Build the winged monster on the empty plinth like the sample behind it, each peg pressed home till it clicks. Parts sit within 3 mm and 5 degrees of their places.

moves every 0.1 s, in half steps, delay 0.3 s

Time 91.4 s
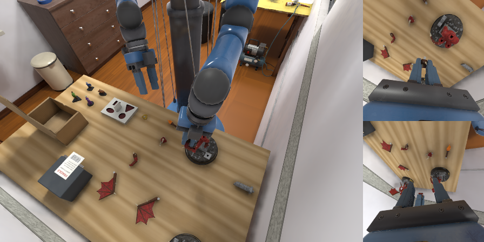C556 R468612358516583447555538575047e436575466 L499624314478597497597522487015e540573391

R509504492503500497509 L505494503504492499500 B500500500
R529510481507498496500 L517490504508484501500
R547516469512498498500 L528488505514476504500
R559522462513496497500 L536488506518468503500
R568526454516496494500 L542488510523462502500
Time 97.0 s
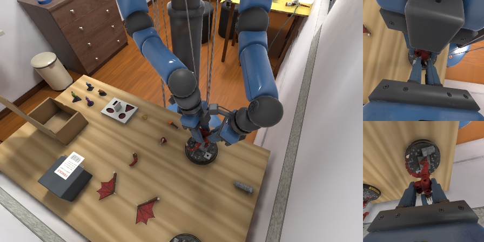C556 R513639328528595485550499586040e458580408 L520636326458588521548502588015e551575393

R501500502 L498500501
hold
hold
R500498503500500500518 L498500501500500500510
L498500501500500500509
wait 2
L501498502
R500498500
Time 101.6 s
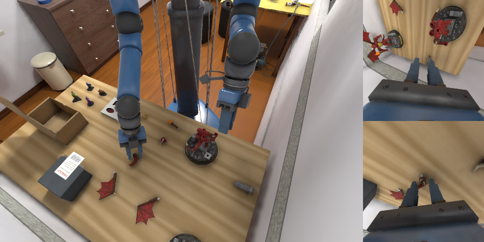C556 R446667321491594467593520530031e447583415 L528617321488588453555545570024e553583424

hold
R500500500500500500469
hold
hold
hold
hold
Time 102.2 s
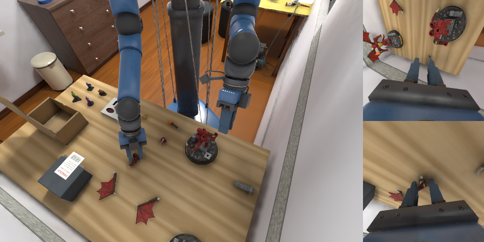C556 R445668320491594466593520530031e448582414 L528617321488587453555545570024e553583424

hold
hold
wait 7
R503482500 L498502501499510498533
R507466502500504497500 L496504501496520495500
R514466507504518492500 L491504502493532495500
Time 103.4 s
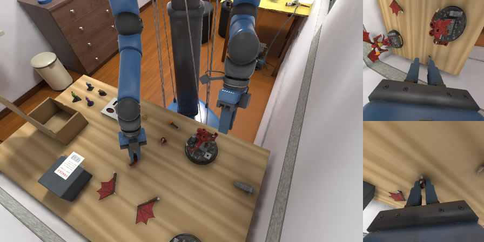C556 R445668320491594466593520530015e448582414 L528617321488587453555545570024e553583424

R519472510506532485500 L488504502492540494500
R526474512507542481500 L488506502491548492500
R533476514509548480500 L487506503488554492500
R538478515509550480500 L487506503488558492500
R538478515509550477500 L485508504490558490500
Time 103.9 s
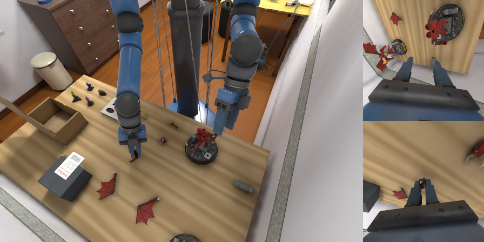C556 R448662321493595469598513518015e448583416 L526618321481586453571545554057e553583425

R540480517509550477500 L487506503490558490500
R540482517509550477500 L485506504490558490500
R540484517509550477500 L487508506490556490500
R540484517509550477500 L487508506488556492500
R541482515508552478500 L488508505488558492500
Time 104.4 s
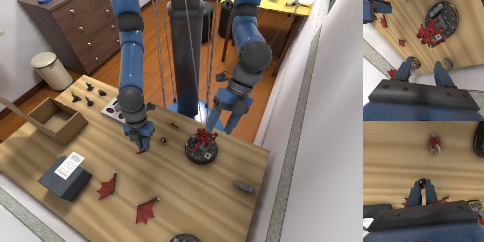C556 R458655326500598479596494471015e448583416 L522620322464584459591541504057e554583424

R541482515509552480500 L489508506490558490500
R541482515511550478500 L489508506490558490500
R541482515509550477500 L491510508490558490500
R541480515508550478500 L491508508490556490500
R540480514508550478500 L491508508488556492500
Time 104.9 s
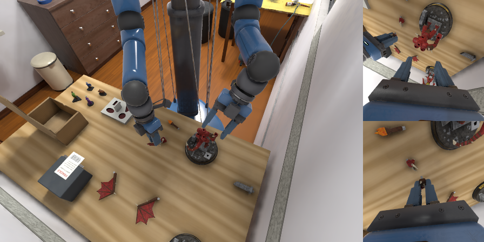C556 R470650330514598485564480426015e449583418 L518623323451584475579530447057e553582417

R540482514509550477500 L491510508488558492500
R541482515509550477500 L492510506490558490500
R541480512508550478500 L495510507490558490500
R540480511508550478500 L495510507490558490500
R540482511509550477500 L495510507488556492500
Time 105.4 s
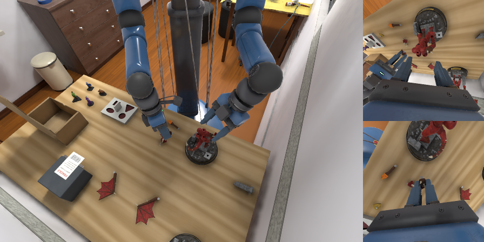C556 R481646334525595484522478405015e448583421 L516626325449586491546518413057e553581410

R539482509509550477500 L495510507488556492500
R538482508508548478500 L497510505490558490500
R536486506506542482500 L497510505490556490500
R531490503506534485500 L498510504490552490500
R528490500505524488500 L498512504491546492500
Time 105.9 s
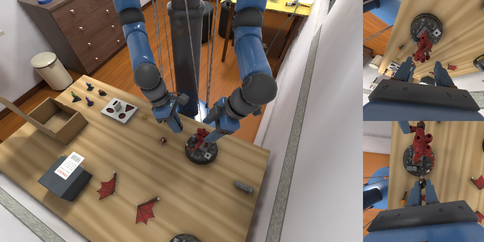C556 R492640337536590476472486405015e447584427 L515629327457590508495506400057e551578401

R525492495502514493500 L492524506493530495500
R522496492 L485536507496516498500
R513500494 L487534506
L491524505500500500460
L495512504500500500460
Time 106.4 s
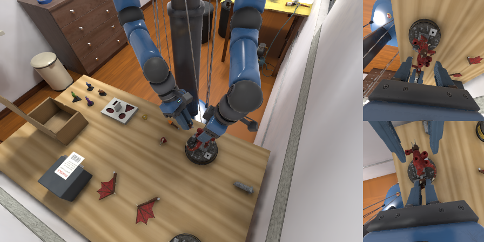C556 R500638337539587470445496416015e447584429 L513633328470594517452500412057e548577397

L498504501500500500460
L500500500500500500460
L501500502500500500460
hold
hold
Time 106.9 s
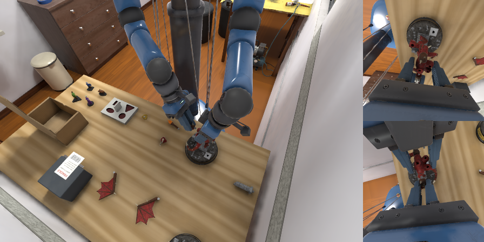C556 R502638337539587470445496417015e447584428 L511639329470594517450500414040e547576397

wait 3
R503498497500498500500
R506498498
R506498498
R507500496
R507500496
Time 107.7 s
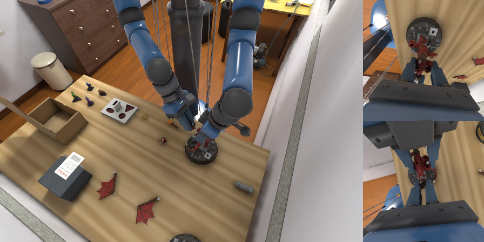C556 R502638336539587470446496416015e447584427 L511639329470594517450500414040e547576397

R507498496
hold
hold
hold
hold
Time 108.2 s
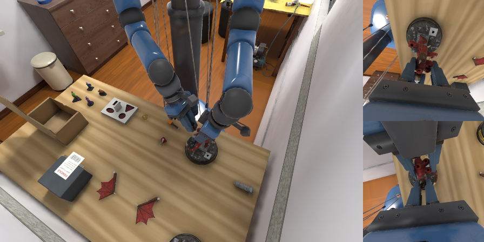C556 R504638335539587470446496416015e448584426 L511639329470594517450500414040e547576397

R504498499
R507498496 L500500503
R509498495 L498500504
R512498495499498498500 L494500505
R515498493 L491500508
R516498492497500497500 L489502509
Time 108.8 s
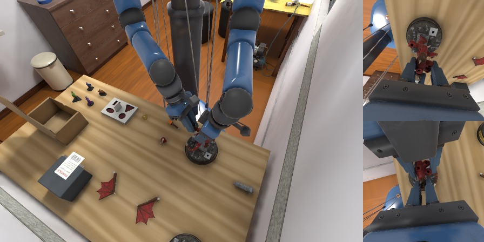C556 R504638335539587470446496416015e449583425 L511639329470594517450500413040e547576397

R516498492
hold
hold
R509498495499500498500 L494500505501500502500
R502498499500500500500 L500500503500500500500
R500498500 L501500502
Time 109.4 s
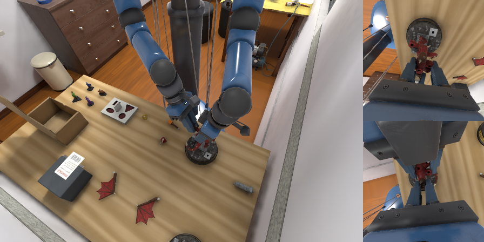C556 R505638335539587470446496416015e449583425 L511639329471594517450500413040e547576397

hold
hold
R501498502500500500518 L501500502500500500518
hold
hold
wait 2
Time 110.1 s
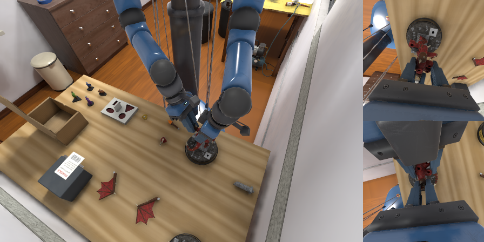C556 R505638335539587471446496416015e449583425 L511639329471594517450500413040e547577397

hold
R494492502 L502490499
R486478509 L507472496
R477472519498492504510 L515458496494492499500
R468478527495480512500 L520452499487480497500
